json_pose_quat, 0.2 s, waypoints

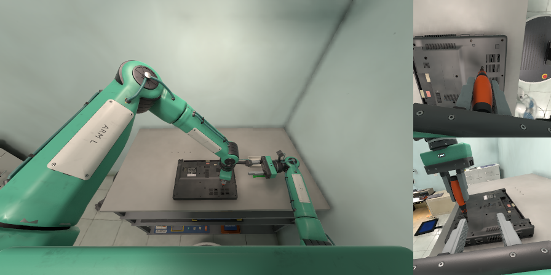R 525 -230 118, -1 99 -12, 100 1 0, 50. L 463 -91 123, 0 0 -100, -98 20 0, 26. Base. Head 0 46. Camera 134 -4 759, 69 0 -72, 0 -100 0
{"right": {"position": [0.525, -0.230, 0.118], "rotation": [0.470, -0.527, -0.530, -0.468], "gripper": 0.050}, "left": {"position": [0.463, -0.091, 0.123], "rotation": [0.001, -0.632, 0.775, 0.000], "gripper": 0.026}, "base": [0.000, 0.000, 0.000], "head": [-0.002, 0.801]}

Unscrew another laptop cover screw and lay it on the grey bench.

{"right": {"position": [0.526, -0.229, 0.118], "rotation": [0.470, -0.528, -0.531, -0.468]}, "left": {"position": [0.464, -0.090, 0.130], "rotation": [0.000, -0.635, 0.773, -0.001], "gripper": 0.000}, "head": [0.009, 0.800]}
